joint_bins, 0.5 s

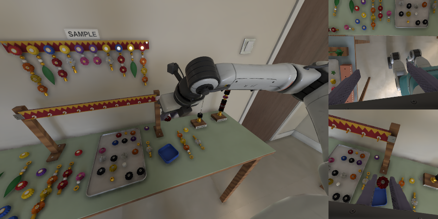R joints 113 57 -95 130 -106 82 -106, 482 -212 233, 59 0 -81, 0 -100 0, 34. L joints 1 128 44 116 -34 103 -132, 260 267 378, 0 0 -100, 0 -100 0, 128. Torso joints 302. Head -26 33. Camera 150 -39 511, 75 -36 -55, -43 -90 0

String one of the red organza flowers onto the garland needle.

151 172 132 106 147 144 83 63 128 128 128 129 128 127 128 255 129 128 128
